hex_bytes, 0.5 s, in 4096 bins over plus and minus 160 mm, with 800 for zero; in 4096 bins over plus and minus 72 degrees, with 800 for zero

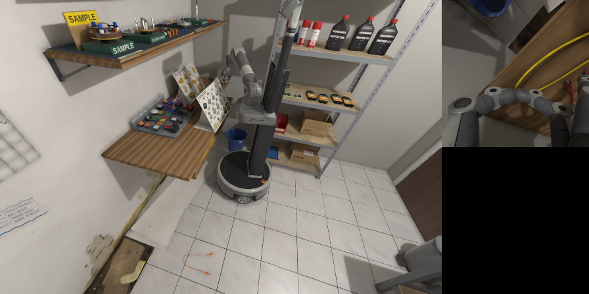R 74 797 2036, -19 96 20, -91 -10 -40, 0, tips 0 -11 159, 30 113 167, 0 7 162, -30 113 166. Base. Camera 1689, 3 67 75, 100 -5 0

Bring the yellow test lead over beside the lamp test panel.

76B83E5DE800800800FFC8008008008007BF825800800800800769859800800800
